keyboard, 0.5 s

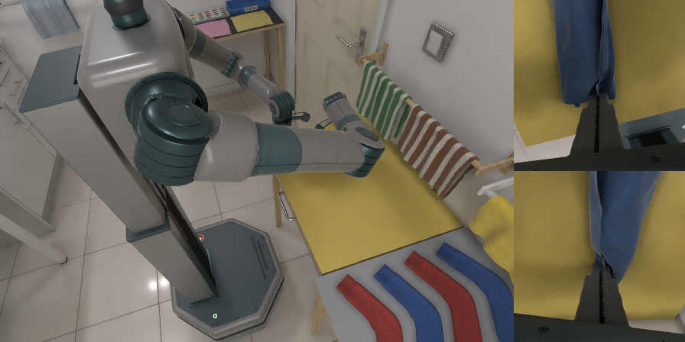R 302 859 820, 37 92 16, -18 -10 98, 2. L 27 860 777, 0 100 0, 16 0 -99, 2. Base. Camera 1641, -7 77 63, 100 9 0

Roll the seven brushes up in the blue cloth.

R> s1 x2 L> f1 w1 x2
